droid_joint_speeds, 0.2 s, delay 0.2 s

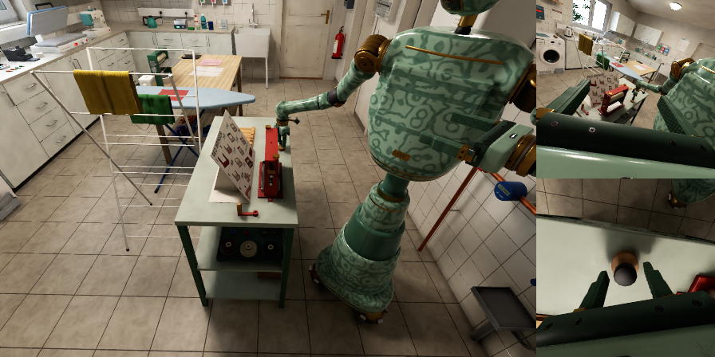R joints -29 27 54 66 68 -88 -10, 14 -647 47, -1 2 -100, 45 89 2, 56. L joints 58 40 -38 92 -66 87 -79, 438 102 593, -21 -98 -7, -98 20 9, 110. Torso joints 539. Base. Camera 1022 149 834, -58 -51 -64, -68 74 2

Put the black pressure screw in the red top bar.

[-0.02, -0.01, 0.01, 0.04, 0.01, -0.01, 0.02, 0.85, 0.00, 0.00, 0.00, 0.00, 0.00, 0.00, 0.00, 0.00, 0.000, 0.000, 0.000, 0.00]
